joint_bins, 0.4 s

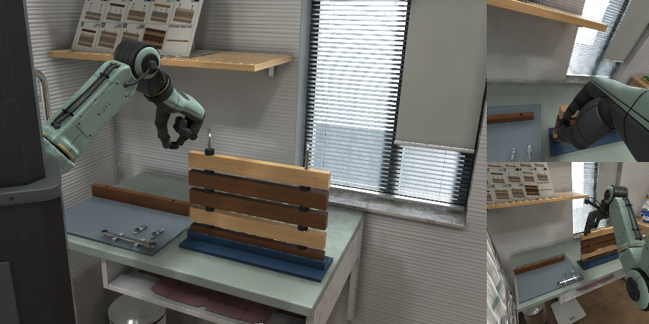R joints 66 -3 131 11 -87 20, 335 -377 1033, 36 9 -93, 25 -97 0, 7, tips 20 37 149, 22 73 150, 8 54 76, -13 52 68. Torso joints 751. Base. Camera -745 -151 1342, 89 -33 -31, -34 -94 1

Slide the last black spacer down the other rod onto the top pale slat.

172 160 116 156 100 102 0 128 128 128 128 128 128 128 128 128 128 128 128 128 128 128 128
